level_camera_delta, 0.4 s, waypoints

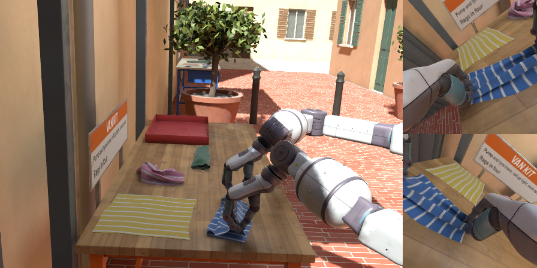R 152 566 1349, -1 100 0, -100 -1 0, 0, tips 24 52 151, 30 71 155, 6 66 153. L 142 564 1094, -1 100 -1, 100 1 -4, 0, tips 23 -54 150, 30 -71 154, 6 -66 152. Base. Camera 1459, 1 26 97, 100 -4 0

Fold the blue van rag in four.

R499492500t501520492i499482493m501496498 L500492500500500500501t502482493i499517493m500504498 B500500500
